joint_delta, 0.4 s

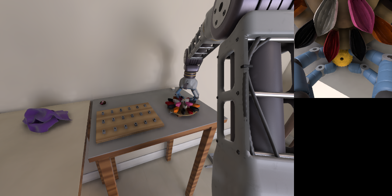R joints 26 26 92 0 62 -70, 829 -252 -1, 0 -1 -100, 71 70 0, 24, tips 18 -23 130, 18 18 131, -18 18 130, -18 -21 131. Torso joints 125. Base. Head -19 28. Camera 327 160 344, 83 -29 -47, -33 -94 0

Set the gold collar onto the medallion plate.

R506515458500526493485t500501500i500496498m500497499r500506497 B500500500
